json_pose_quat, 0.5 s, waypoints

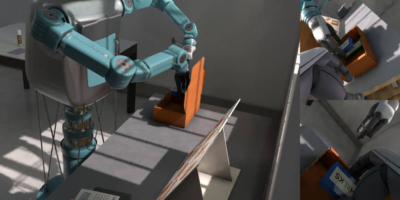R 425 199 98, 12 1 -99, -9 100 0, 45, tips 15 16 124, 21 75 125, 4 76 125. L 366 366 111, 11 -6 -99, -34 94 -9, 18, tips 15 -24 124, 15 -69 125, 6 -44 74. Base. Camera 991 -1230 763, -41 81 -42, 88 47 5
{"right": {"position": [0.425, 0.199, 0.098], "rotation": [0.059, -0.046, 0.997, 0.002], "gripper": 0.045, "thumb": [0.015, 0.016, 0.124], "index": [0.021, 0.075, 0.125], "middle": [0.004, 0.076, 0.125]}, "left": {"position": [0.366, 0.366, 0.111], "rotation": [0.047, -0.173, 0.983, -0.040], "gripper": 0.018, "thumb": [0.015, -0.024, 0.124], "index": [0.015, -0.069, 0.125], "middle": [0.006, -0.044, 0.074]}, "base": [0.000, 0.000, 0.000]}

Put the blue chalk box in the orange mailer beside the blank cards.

{"right": {"position": [0.426, 0.199, 0.074], "rotation": [0.060, -0.045, 0.997, 0.005], "gripper": 0.030, "thumb": [0.016, 0.036, 0.120], "index": [0.020, 0.061, 0.122], "middle": [0.004, 0.068, 0.123]}, "left": {"position": [0.366, 0.366, 0.112], "gripper": 0.017, "thumb": [0.015, -0.025, 0.125], "index": [0.015, -0.069, 0.126], "middle": [0.006, -0.043, 0.073]}}
